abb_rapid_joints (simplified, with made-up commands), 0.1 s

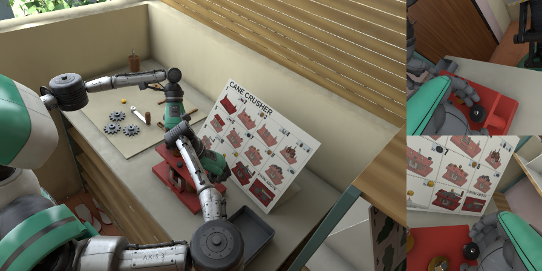R joints 118 52 -102 115 64 -97 106, 534 -219 134, 0 1 -100, 70 -71 0, 44, tips 15 17 124, 24 76 125, 6 76 125, -10 40 66, -22 39 60. L joints 102 9 -82 47 122 -97 -87, 557 -14 134, -1 0 -100, 65 76 0, 44, tips 15 -17 124, 24 -77 125, 7 -76 125, -10 -40 66, -21 -39 60. Torso joints 179. Base. Camera 47 -529 846, 59 43 -68, 66 -75 9
T_ROB_R: MoveAbsJ [118.4,51.6,-101.6,114.7,64.3,-97.4,105.8], v10, fine, tool0;
T_ROB_R: g_MoveTo 43.9;
T_ROB_R: Set_thumb [15.3,17.4,124.2];
T_ROB_R: Set_index [23.7,76.2,124.9];
T_ROB_R: Set_middle [6.3,76.3,125.1];
T_ROB_R: Set_ring [-10.0,40.3,65.9];
T_ROB_R: Set_little [-21.5,39.0,59.8];
T_ROB_L: MoveAbsJ [102.2,8.5,-81.6,47.2,121.9,-96.7,-87.2], v10, fine, tool0;
T_ROB_L: g_MoveTo 44.1;
T_ROB_L: Set_thumb [15.0,-17.3,124.3];
T_ROB_L: Set_index [23.5,-76.6,125.0];
T_ROB_L: Set_middle [6.6,-76.1,124.8];
T_ROB_L: Set_ring [-9.9,-40.4,65.9];
T_ROB_L: Set_little [-21.4,-39.2,59.5];
Set_torso [178.7];
Set_base [0.0,0.0,0.0];

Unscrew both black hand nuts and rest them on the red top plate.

T_ROB_R: MoveAbsJ [118.4,50.7,-101.7,114.0,64.5,-98.3,105.9], v40, fine, tool0;
T_ROB_R: g_MoveTo 43.4;
T_ROB_R: Set_thumb [15.4,17.4,124.2];
T_ROB_R: Set_index [23.7,75.5,124.8];
T_ROB_R: Set_middle [6.3,76.4,125.0];
T_ROB_R: Set_ring [-10.0,40.2,65.9];
T_ROB_R: Set_little [-21.3,39.1,59.9];
T_ROB_L: MoveAbsJ [102.2,8.0,-81.6,46.4,121.7,-97.2,-87.8], v40, fine, tool0;
T_ROB_L: g_MoveTo 44.4;
T_ROB_L: Set_thumb [14.8,-17.2,124.3];
T_ROB_L: Set_index [23.7,-76.9,125.4];
T_ROB_L: Set_ring [-9.9,-40.4,65.4];
T_ROB_L: Set_little [-21.3,-39.5,59.2];
